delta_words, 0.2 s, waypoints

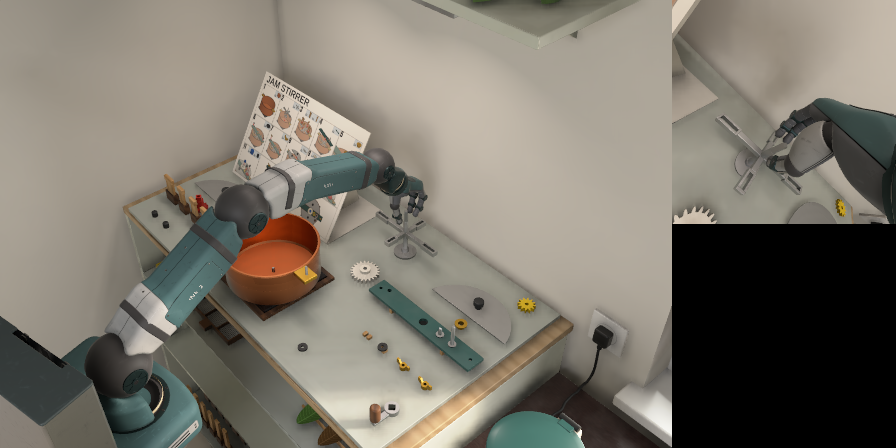R 123 1139 1399, 0 100 0, 72 0 69, 31, tips 15 24 124, 24 70 125, 6 70 125. Base. Camera 1270, -2 64 77, 100 4 0

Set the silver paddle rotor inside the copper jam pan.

R down 20 near 1 tipaway 0 close 1t500500500i500500500m500499500 B500500500
